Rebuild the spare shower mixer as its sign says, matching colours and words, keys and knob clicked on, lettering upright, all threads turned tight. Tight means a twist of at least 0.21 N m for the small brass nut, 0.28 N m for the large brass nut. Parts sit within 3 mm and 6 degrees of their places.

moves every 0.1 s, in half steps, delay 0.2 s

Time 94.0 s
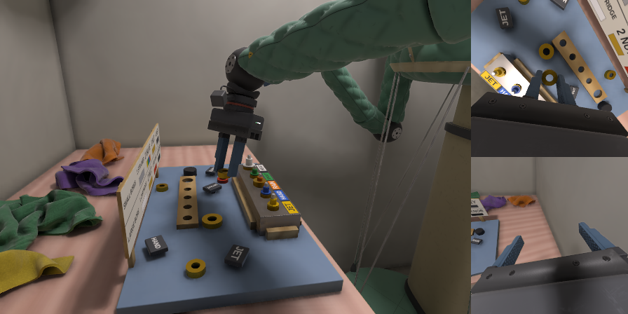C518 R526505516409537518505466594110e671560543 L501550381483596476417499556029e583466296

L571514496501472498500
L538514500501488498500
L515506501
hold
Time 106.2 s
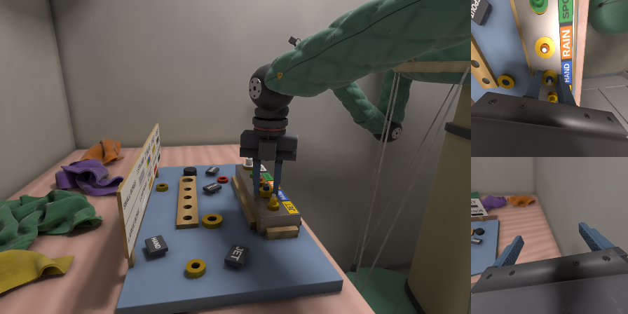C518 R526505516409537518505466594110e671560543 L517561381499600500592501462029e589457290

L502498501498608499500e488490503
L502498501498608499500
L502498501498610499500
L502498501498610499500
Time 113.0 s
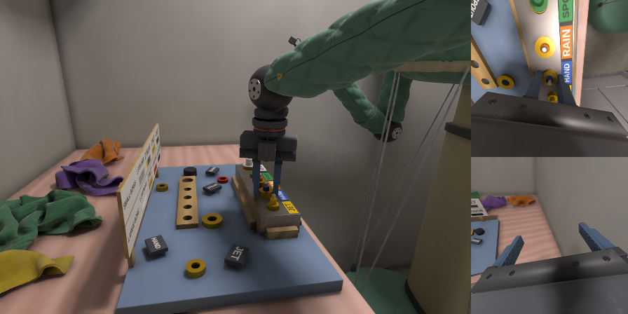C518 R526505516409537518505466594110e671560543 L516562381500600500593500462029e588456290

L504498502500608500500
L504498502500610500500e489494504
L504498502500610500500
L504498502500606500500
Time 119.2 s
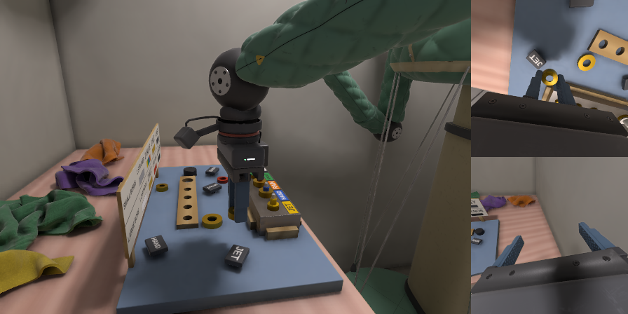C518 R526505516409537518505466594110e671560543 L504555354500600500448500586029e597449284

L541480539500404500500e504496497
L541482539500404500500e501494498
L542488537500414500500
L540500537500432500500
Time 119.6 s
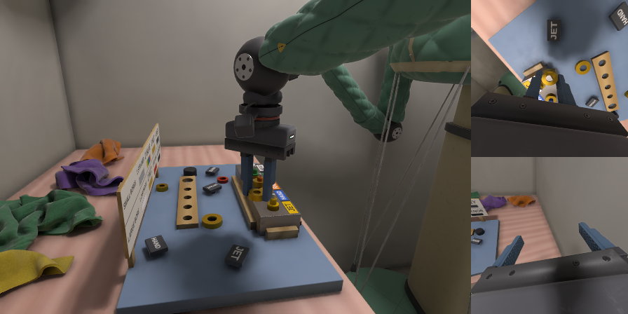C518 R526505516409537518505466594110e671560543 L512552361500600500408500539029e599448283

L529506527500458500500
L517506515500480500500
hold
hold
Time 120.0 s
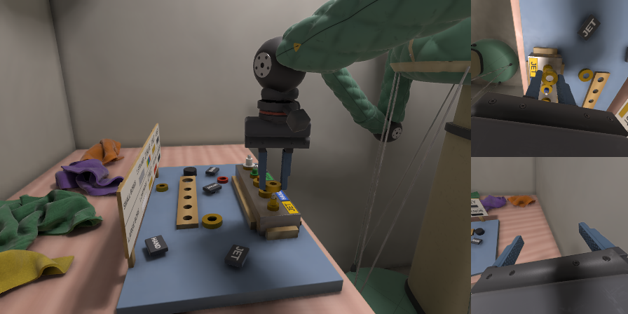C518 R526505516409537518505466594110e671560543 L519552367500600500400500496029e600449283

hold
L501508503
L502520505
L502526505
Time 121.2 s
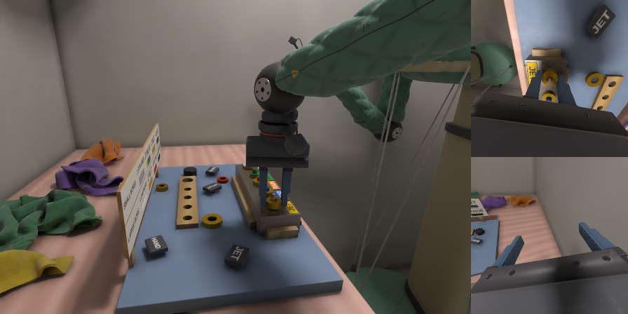C518 R526505516409537518505466594110e671560543 L519561368500600500401500516029e598453285

L503500504502608501500e490492502
L501500503502614501500
L501500503500614500500
L501500503502612501500
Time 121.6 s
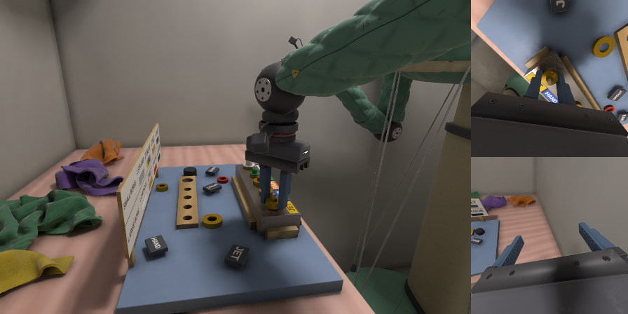C518 R526505516409537518505466594110e671560543 L519561367500600500449500586029e597451285

L501500503502614501500
L501500503500614500500
L501500503500614500500e490494502
L502500505502614501500
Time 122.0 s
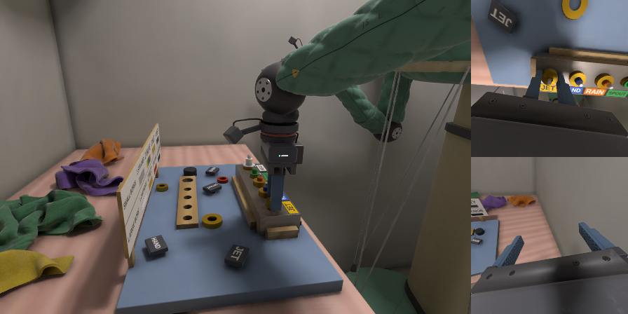C518 R526505516409537518505466594110e671560543 L519561367500600500529501596029e596451285

L502500505500614500500
L502500505500616500500
L502500505501612498500
L503500504500612500500e489498506
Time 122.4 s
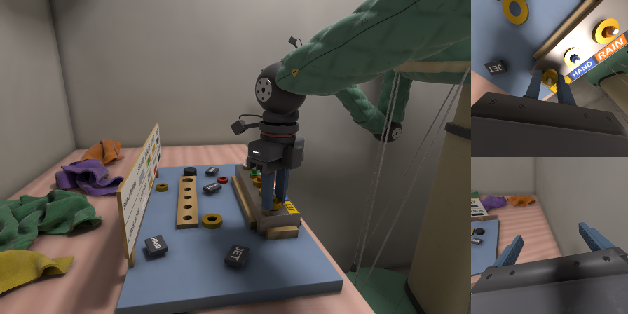C518 R526505516409537518505466594110e671560543 L519561367500600500586501551029e596450285

L503500504500616500500
L505498504501614498500
L505498504501612498500
L505498504500614500500e489498506
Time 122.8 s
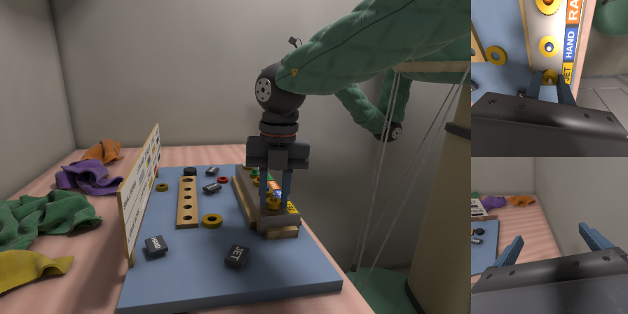C518 R526505516409537518505466594110e671560543 L519561367499600500596500471029e595448285

L505498504500614500500
L505498504501612498500
L505498504498612499500
L505498503498614499500e487494505
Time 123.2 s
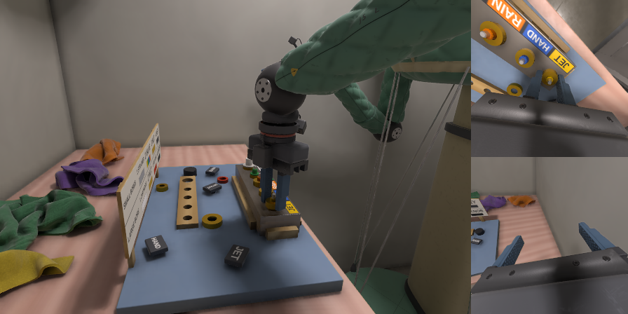C518 R526505516409537518505466594110e671560543 L518561367499600500533500406029e594447285

L505498503498610499500
L504498502498600499500
L504498502498588499500
L504498502498568499500
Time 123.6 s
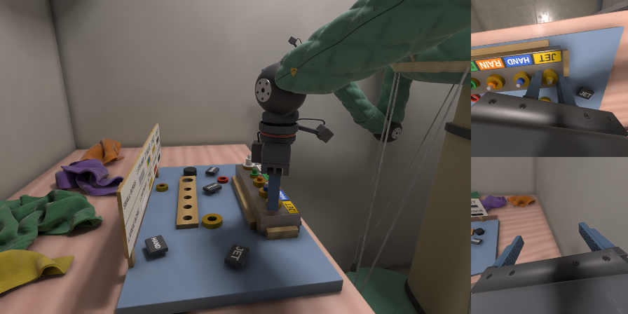C518 R526505516409537518505466594110e671560543 L519561368500600500465500406029e593446285

L504498502498544499500
L504498502498522499500
hold
hold
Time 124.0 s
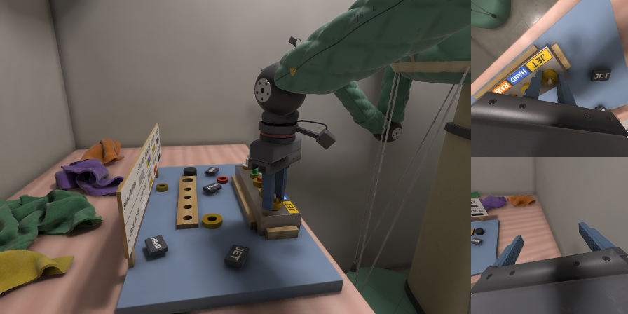C518 R526505516409537518505466594110e671560543 L519561368500600500434500425029e593446285

L504498500500490500510
L504498500500474500507
L504498500498448499500
L502496501498422499500
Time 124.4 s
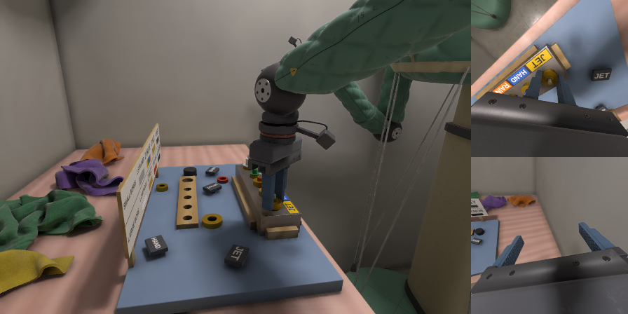C518 R526505516409537518505466594110e671560543 L519561367500600501440500420039e594446285

L501496503500404500500e494504504
L501496503500392500500
L501496503500390500500
L502496501500390500500
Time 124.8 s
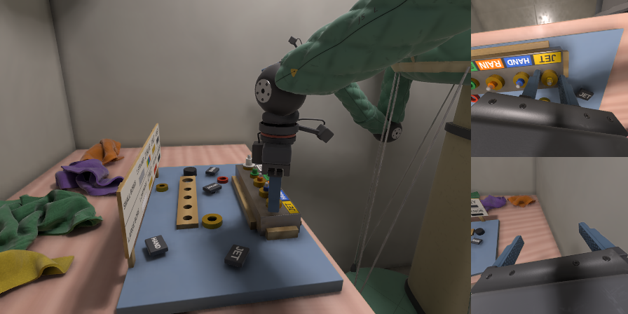C518 R526505516409537518505466594110e671560543 L519561368500600501514501401036e594447285

L502496501498390499500
L504496502498390499500e494504504
L501496503499390502500
L501496503499390502500
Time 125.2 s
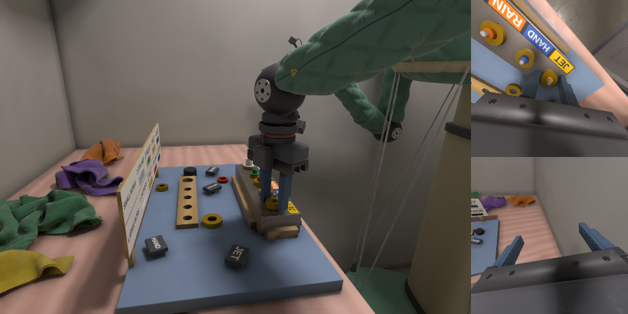C518 R526505516409537518505466594110e671560543 L519561367500600500576500435036e594448285

L504498502500388500500
L504498502500390500500
L502496501500388500500e496506503
L502496501500390500500
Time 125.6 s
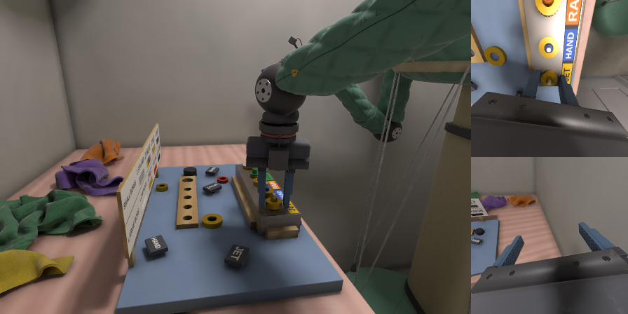C518 R526505516409537518505466594110e671560543 L519561367500600500597500523036e596449285

L501496503500390500500
L504498502500390500500
L502496501500388500500e496506503
L502496501500390500500
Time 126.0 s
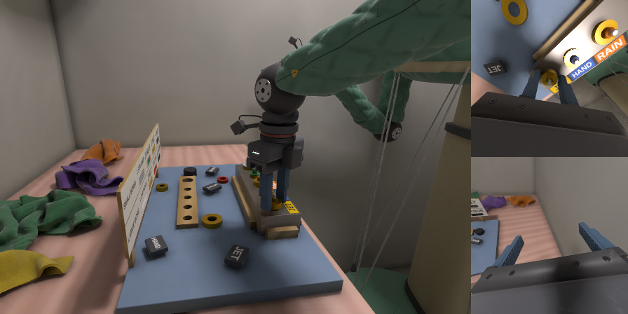C518 R526505516409537518505466594110e671560543 L519561368500600500557500582036e596450285

L501496503500390500500
L504496502500388500500
L504496502500388500500
L504496502500390500500e496504503
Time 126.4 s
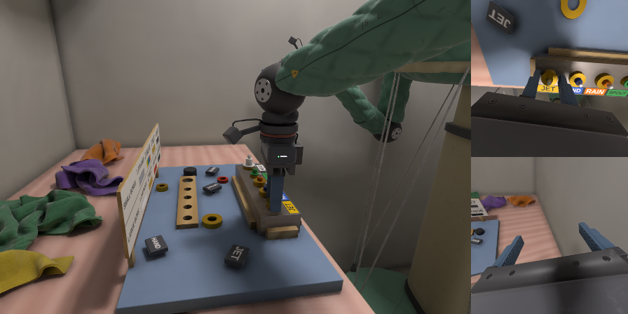C518 R526505516409537518505466594110e671560543 L519561367500600500468500595036e597451285

L501496503500388500500
L501496503500388500500
L502498501500388500500
L502498501499390502500
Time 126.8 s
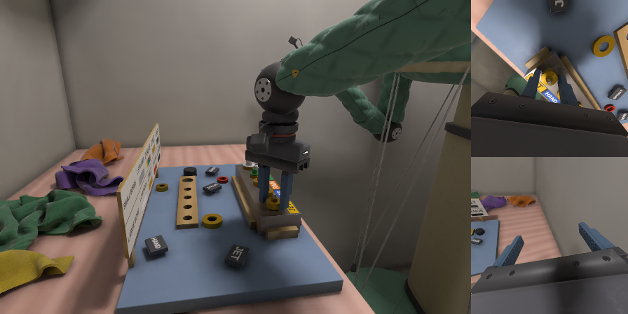C518 R526505516409537518505466594110e671560543 L519561368500600500408500539036e597452285

L504496502499402502500e496504503
L504496502500414500500
L501496503500436500500
L501498503500458500500
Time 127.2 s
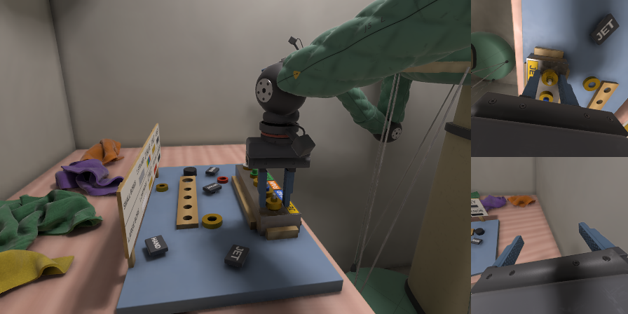C518 R526505516409537518505466594110e671560543 L519561367500600500404500471036e598453284

L502496501500478500500
L502496501500492500500
L504496502
hold
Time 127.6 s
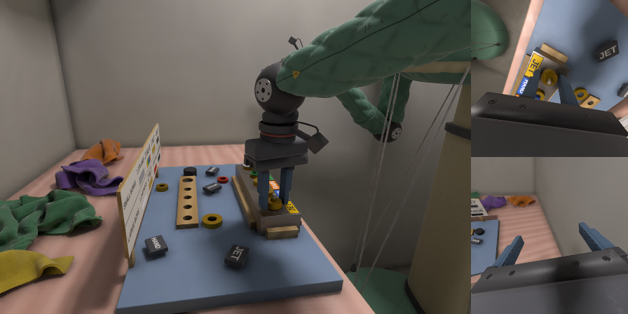C518 R526505516409537518505466594110e671560543 L519561368500600501410500457036e598453284

hold
hold
L502498501500512500486
L502496501500528500500
L502496501500554500500
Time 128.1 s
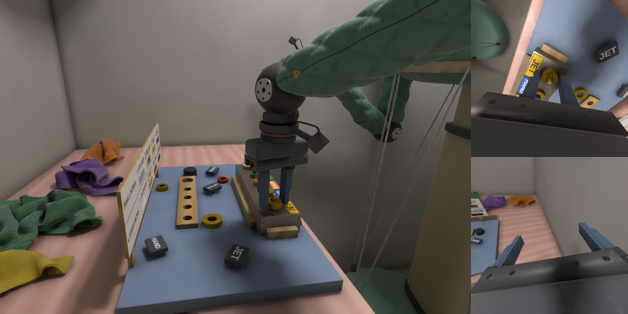C518 R526505516409537518505466594110e671560543 L519561367500600500409500458036e598453284

L501496503499582502500
L501496503499598502500
L501496503500606500500e489496504
L501496503500608500500
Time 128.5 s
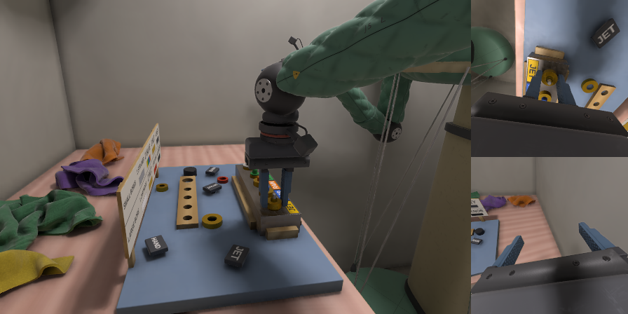C518 R526505516409537518505466594110e671560543 L519561367500600500400500505029e598453285

L501496503499608502500
L502496501499610502500
L502496501500608500500e490492502
L502496501500606500500
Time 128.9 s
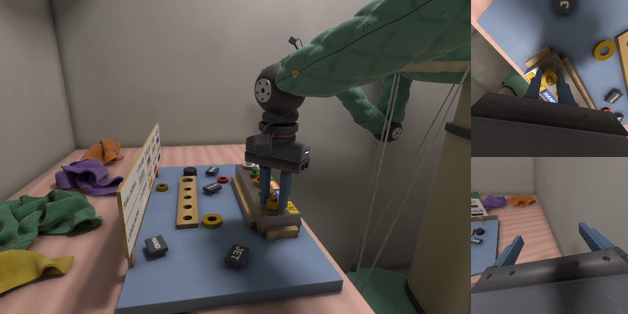C518 R526505516409537518505466594110e671560543 L519561367500600500435500576029e597452285

L501496503500610500500
L504496502500608500500
L504496502500610500500
L504496502500610500500
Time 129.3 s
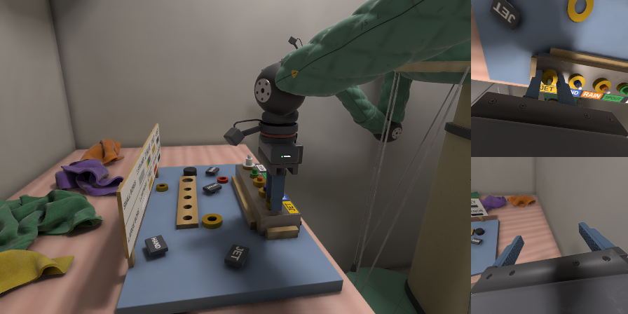C518 R526505516409537518505466594110e671560543 L519561367500600500520500598029e596451285

L504496502500610500500e493494501
L504496502500606500500
L504496502500608500500
L504496502500610500500
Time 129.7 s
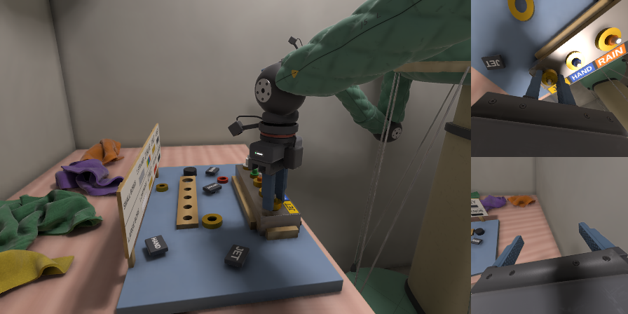C518 R526505516409537518505466594110e671560543 L519561367500600500579500562029e596449285

L504496502500612500500e489494504
L504496502500608500500
L501496503500608500500
L502496501500608500500
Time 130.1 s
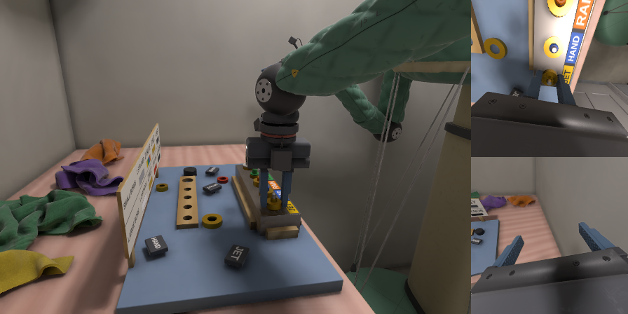C518 R526505516409537518505466594110e671560543 L519561367499600500599501484029e595448285

L502496501500610500500
L502496501498610499500
L502496501498610499500e487494505
L502496501498606499500
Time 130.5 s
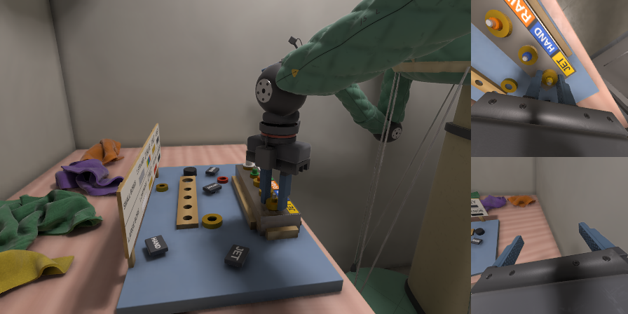C518 R526505516409537518505466594110e671560543 L519561367500600500547501412029e595448285

L502496501498610499500
L504496502498604499500
L504496502498594499500
L504496502498574499500
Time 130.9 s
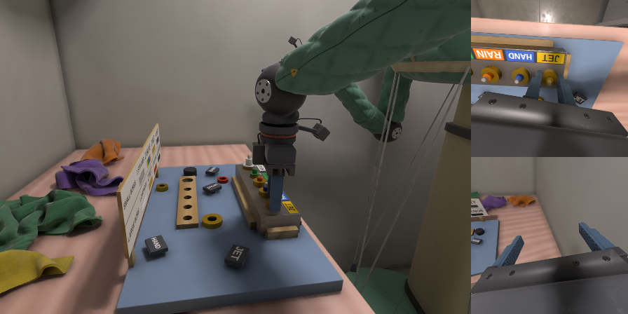C518 R526505516409537518505466594110e671560543 L519561367500600501470500404029e594446285

L504496502500550500500
L503496504499528502500
hold
hold
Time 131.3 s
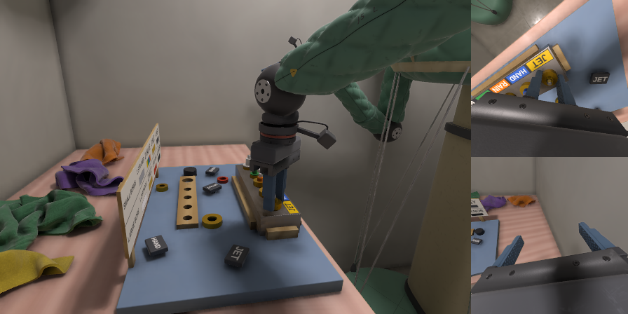C518 R526505516409537518505466594110e671560543 L519561367500600501436500423029e594446285

L501496503500488500510
L501496503500472500507e492498503
L501496503497444501500
L502496501498418499500
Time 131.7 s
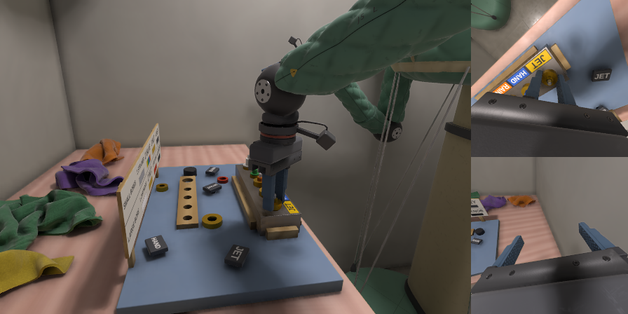C518 R526505516409537518505466594110e671560543 L519561367500600501441500419038e593446285

L504498502500402500500
L503498499500394500500
L502496501500390500500
L504496502500390500500e496504503
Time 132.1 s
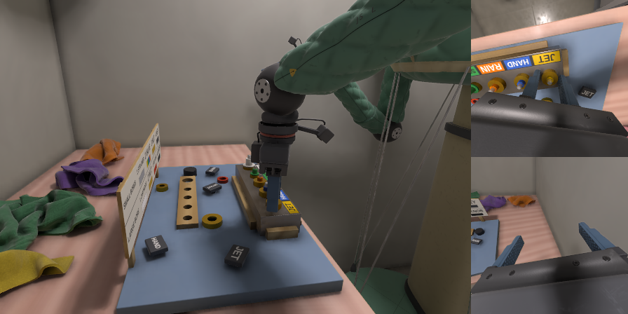C518 R526505516409537518505466594110e671560543 L519561368500600500506500400036e594447285

L504496502499392502500
L502496501499392502500
L504498502500390500500
L501496503500392500500
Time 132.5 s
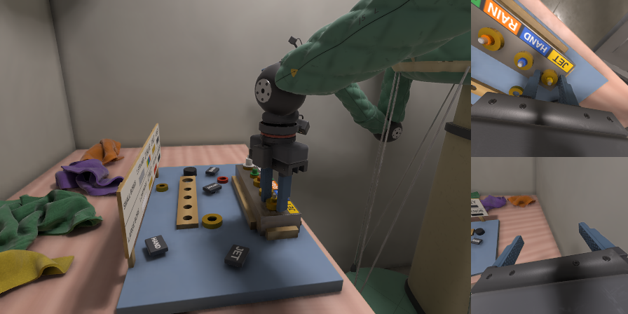C518 R526505516409537518505466594110e671559543 L519561367499600500570500429036e595448285

L501498503500392500500e494506504
L501496503500392500500
L502496501500392500500
L504496502500392500500
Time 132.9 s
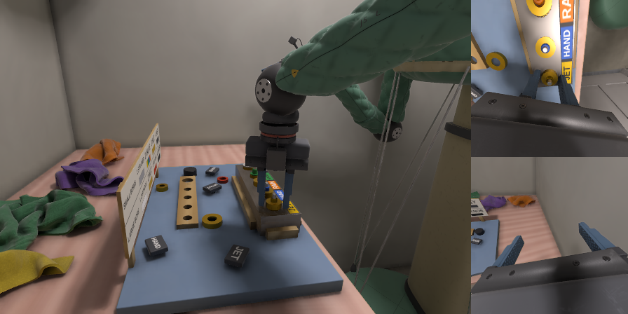C518 R526505516409537518505466594110e671560543 L519561367500600500599500513036e595449285

L504496502500392500500
L502496501500392500500e496506503
L502498501500392500500
L501496503500392500500
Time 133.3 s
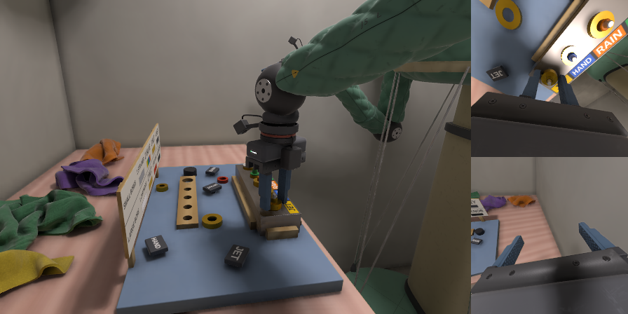C518 R526505516409537518505466594110e671560543 L519561367500600500559500581036e596450285

L503496504500394500500
L504496502500390500500e496504503
L502498501500390500500
L502496501500392500500
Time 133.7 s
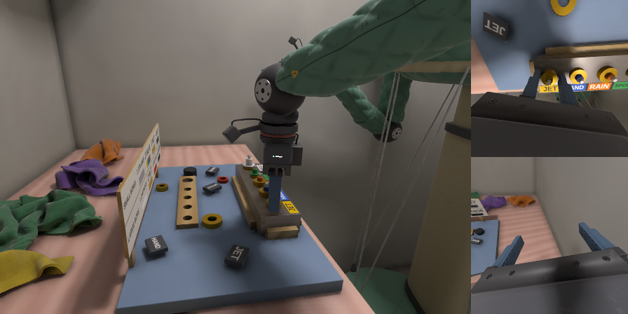C518 R526505516409537518505466594110e671560543 L519561368500600500482500598036e597451285

L504498502500394500500
L502496501499392502500
L502496501500390500500e496504503
L501496503500394500500
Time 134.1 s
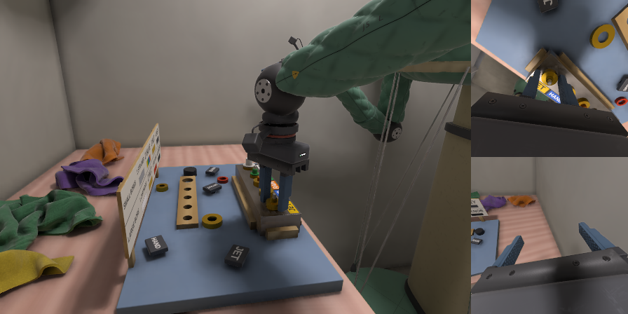C518 R526505516409537518505466594110e671560543 L519561367500600500416500554036e598453285

L501496503500400500500
L504498502500406500500
L504498502500424500500
L502496501499448502486
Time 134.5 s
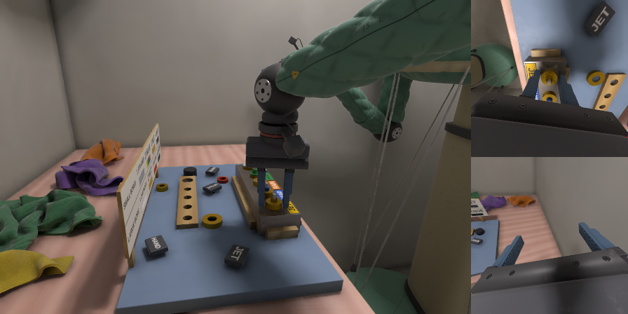C518 R526505516409537518505466594110e671560543 L519561368500600500400500490036e598453285

L502496501499480502500
L502496501500512500500
L501496503500548500500
L501496503500578500500
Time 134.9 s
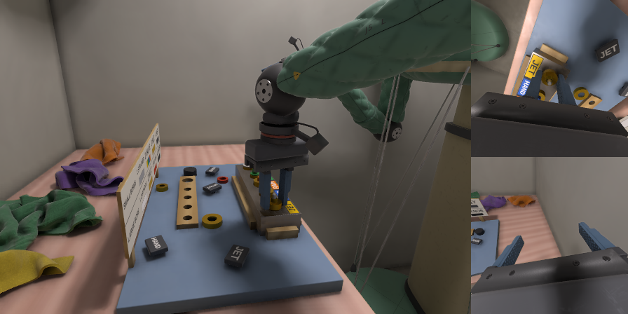C518 R526505516409537518505466594110e671560543 L519561367500600500407500462029e599454285

L501496503500596500500e490494502
L502496501500606500500
L502496501500608500500
L502496501500608500500
